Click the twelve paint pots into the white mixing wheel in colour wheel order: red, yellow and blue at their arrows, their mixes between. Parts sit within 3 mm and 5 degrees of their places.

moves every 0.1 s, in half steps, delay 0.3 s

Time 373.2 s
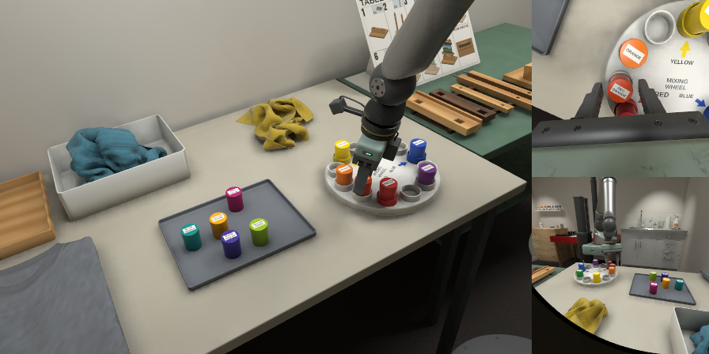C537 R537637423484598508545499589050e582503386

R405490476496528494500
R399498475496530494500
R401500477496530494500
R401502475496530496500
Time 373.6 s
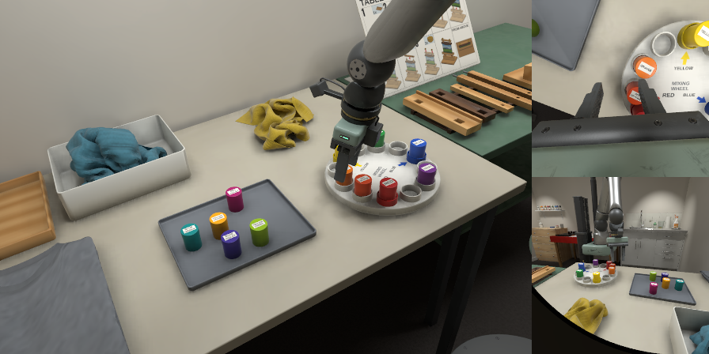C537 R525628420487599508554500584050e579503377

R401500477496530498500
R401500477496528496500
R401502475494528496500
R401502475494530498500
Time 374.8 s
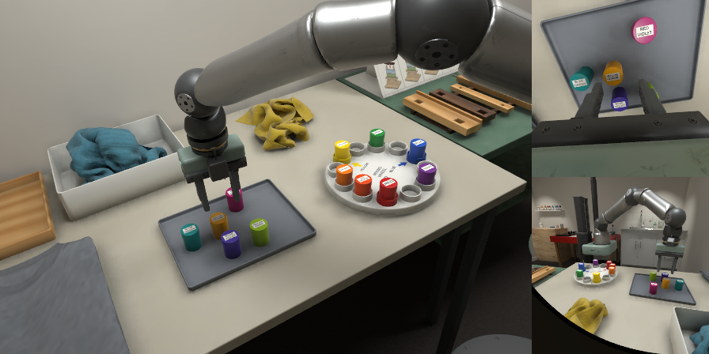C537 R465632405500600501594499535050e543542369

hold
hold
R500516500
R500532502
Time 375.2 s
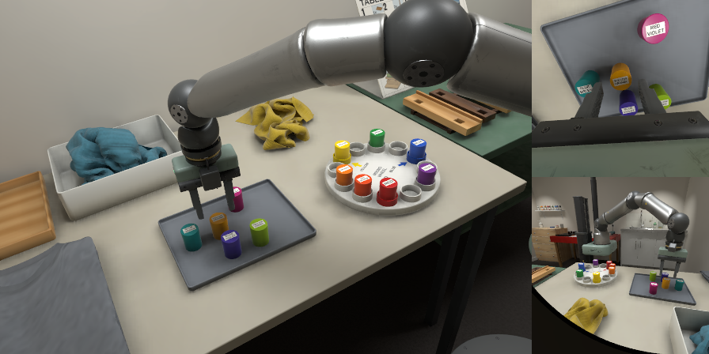C537 R463635405501600500595499532050e541546370

R502540502
R502536500500500502500
R500526500
R498514500
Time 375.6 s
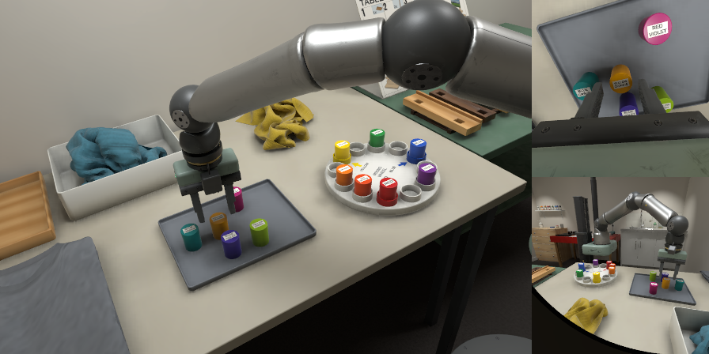C537 R463639405500600500595499532050e540548370

R500506500
R500502500
hold
R500500500500500500460
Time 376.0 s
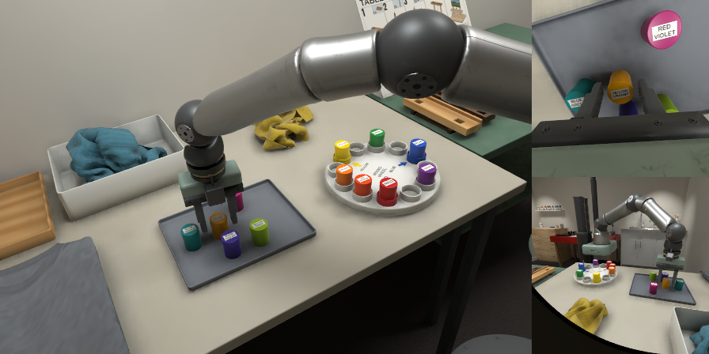C537 R463645405500600500595500532050e539550370

R500500500500500500460
R500500500500500500460
R500500500500500500490
R500496500500500500490
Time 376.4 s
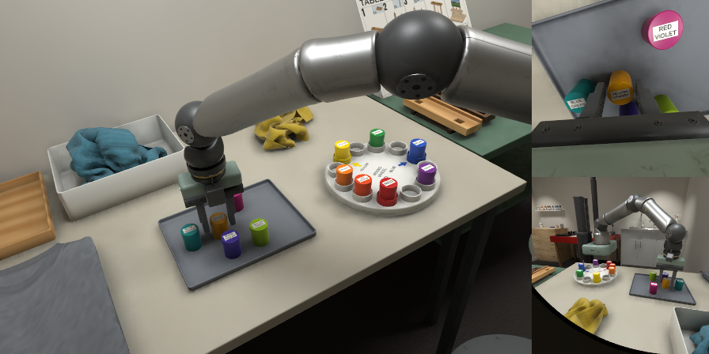C537 R463645405500600500595500532033e539550370

R500480500500500500490
R500460500
R504436502
R510418508
R537418523e528442495
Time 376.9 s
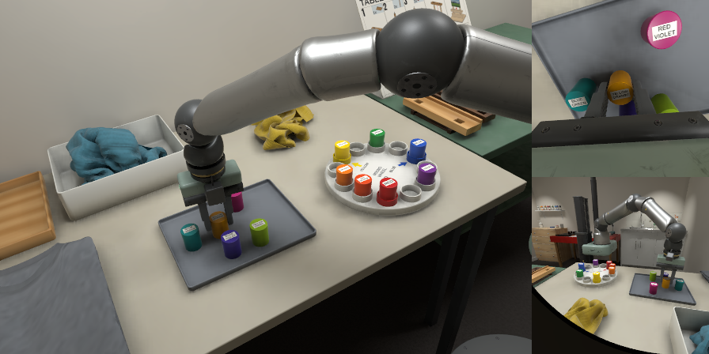C537 R463643405500600500595500532033e540549370

R561434538
R579460550
R589484556
R594496560
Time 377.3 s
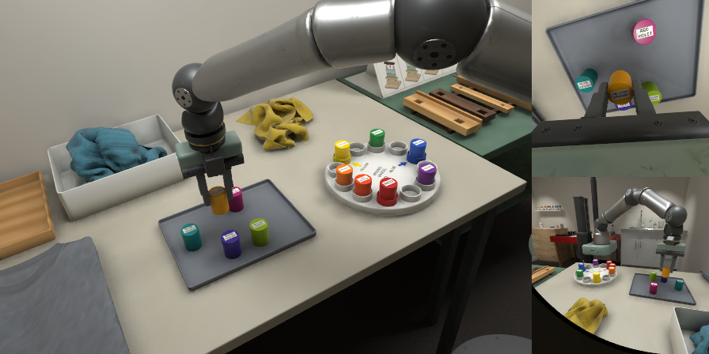C537 R467627407499600500595501532033e544539369

R594498560
R594500560
R592500558
R592500560
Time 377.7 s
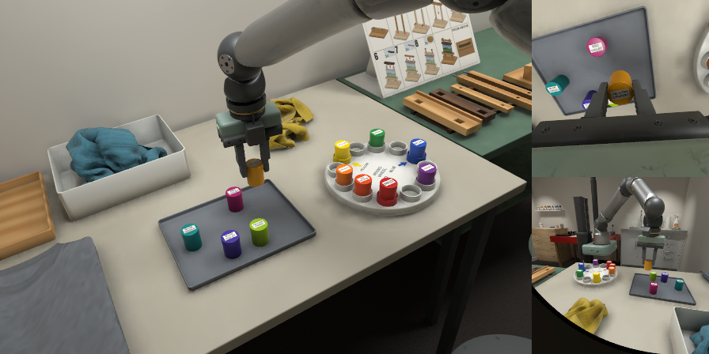C537 R486622419499600500595501532033e554525372

R592502560
R587504556
R581508550
R563514540
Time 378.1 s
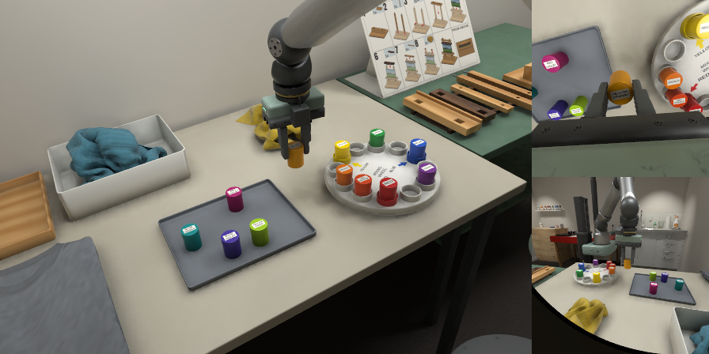C537 R506622432499600500595501532033e562517377

R547520529
R526522515
R510518508
hold
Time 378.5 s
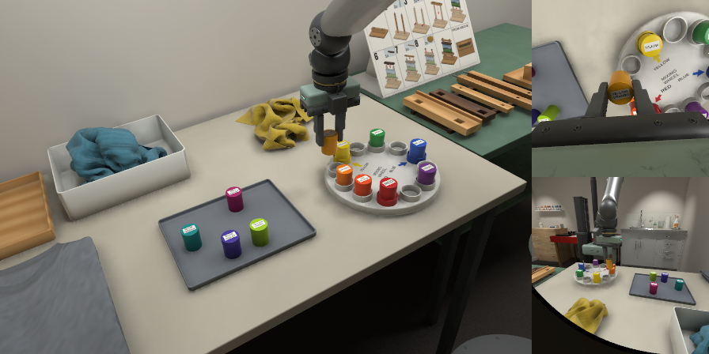C537 R524624443499600500595501532033e568512384

R500502500
hold
hold
R500524498
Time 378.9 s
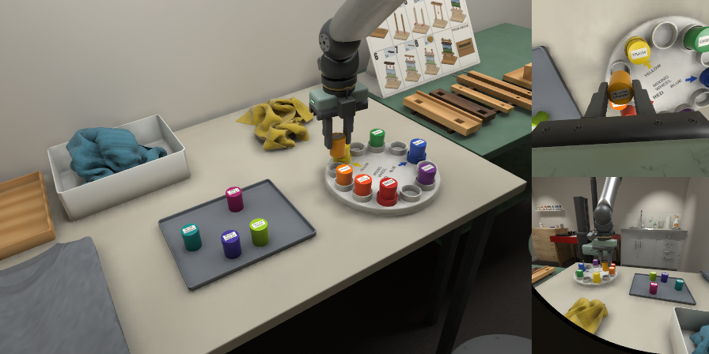C537 R527628445499600500595500532033e568513386

R500546498
R500548500
R500538500
R500534500
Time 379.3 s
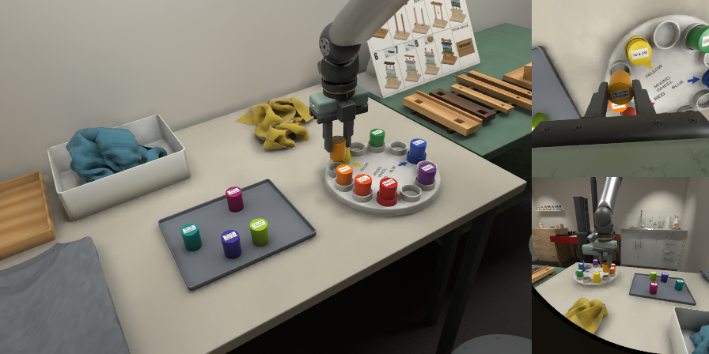C537 R527631445500600500595500532033e567514386

R500532500
R500528500
R500528500
R500528500
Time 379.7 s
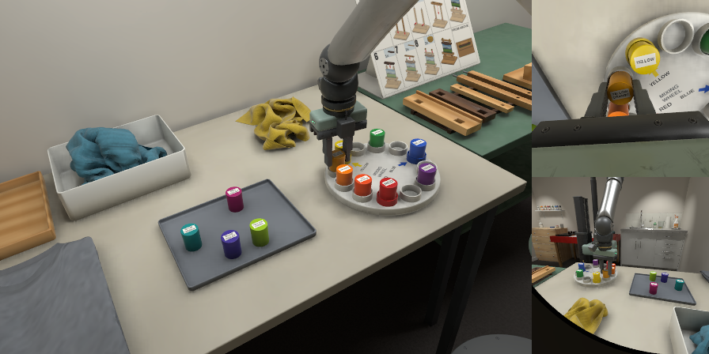C537 R527640445500600500595500532033e563518389

R500526500
R500512500
R500500500
R500496500
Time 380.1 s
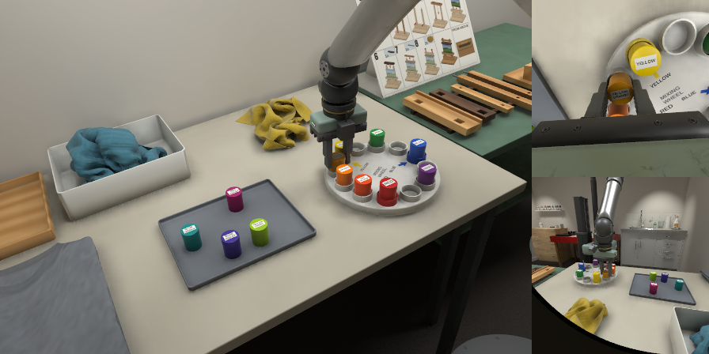C537 R527640445499600500595501532033e562519390

hold
hold
R500496500498500500517
hold
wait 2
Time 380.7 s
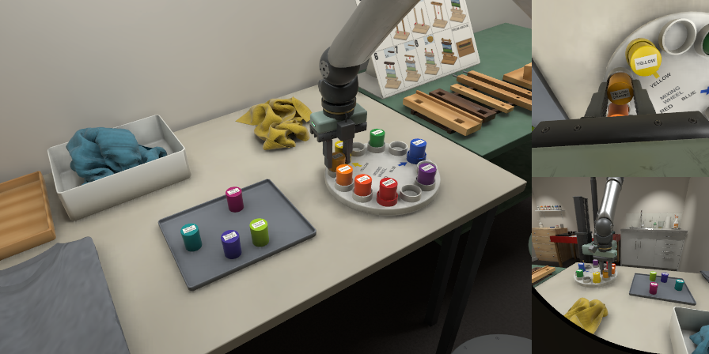C537 R527640445499600500595500532033e563519390

R500494500
R500480500
R496464494e505486478
R488452488e509480472
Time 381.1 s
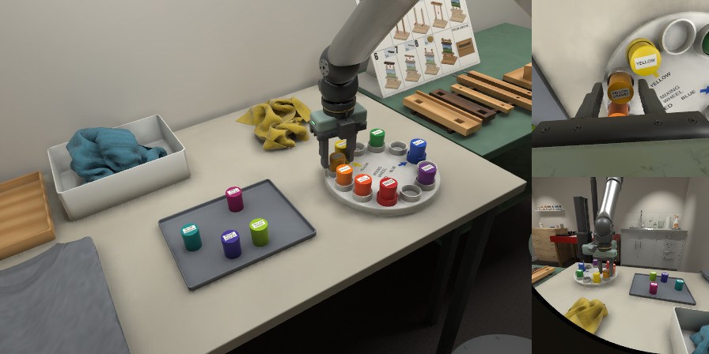C537 R527640445499600500595501532050e563519390

R475454475500490498500
R463466459500476498500
R451482447500468500500
R447492443500466500500
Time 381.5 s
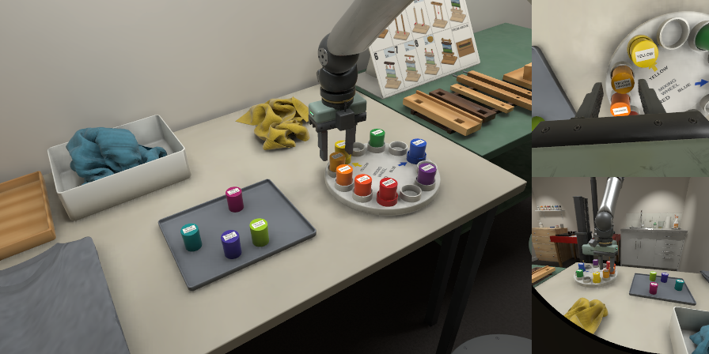C537 R526633444499600500595501532050e565516386

R447496443500466500500
R445498443500466500500
R447500443500466500500
R447502443500466500500
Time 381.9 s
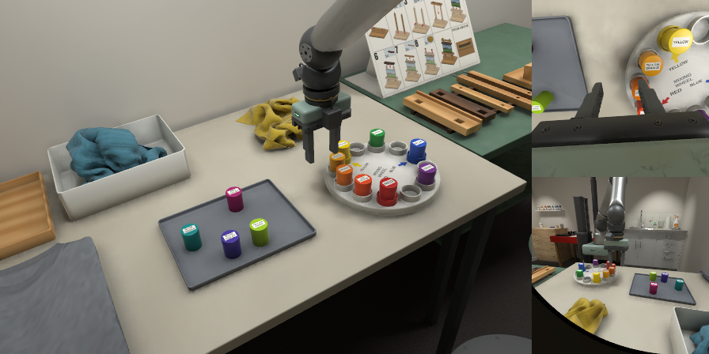C537 R516628433500600500586500552050e565514380

R446502441500466500500
R447500443500466500500
R445500443500466500500
R447504445500466500500
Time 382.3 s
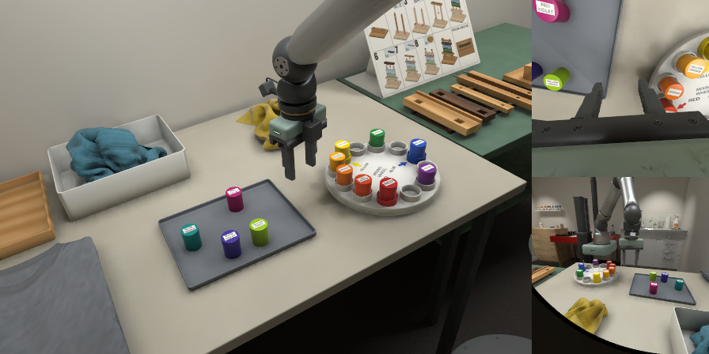C537 R504627421500600500569500572050e562516376

R449510445498468500500
R453514449498470500500
R461522461500472500500
R473528473500478502500
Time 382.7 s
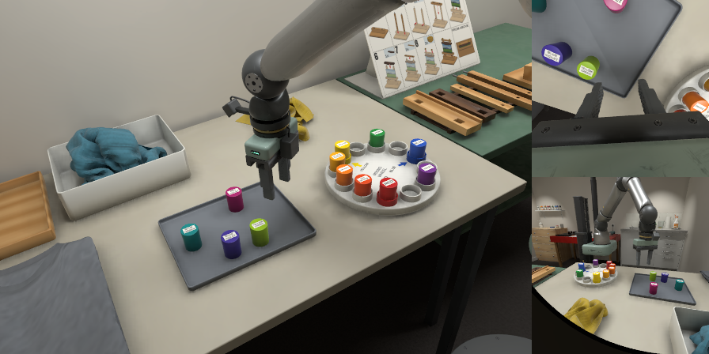C537 R492628408501600500548500588050e558519372

R486526484500484502500
R496520494500490500500
R498512500
hold
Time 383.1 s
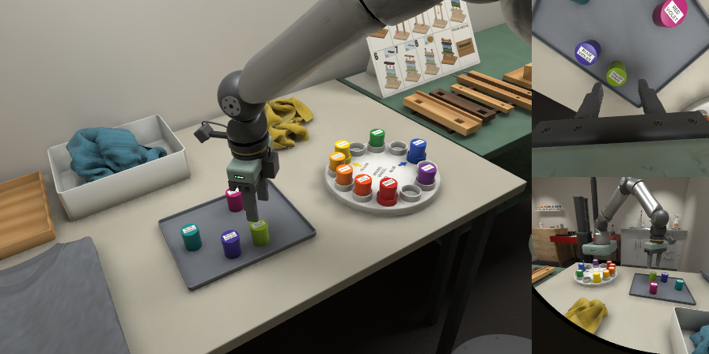C537 R484632399500600500529500596050e554524370

hold
hold
R504516500
R506532498
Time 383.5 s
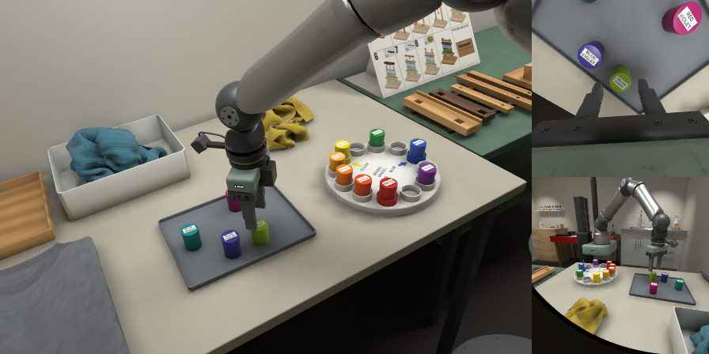C537 R483635399500600500525500597050e553526371

R504542498
R500538500
R500528500
R500516500
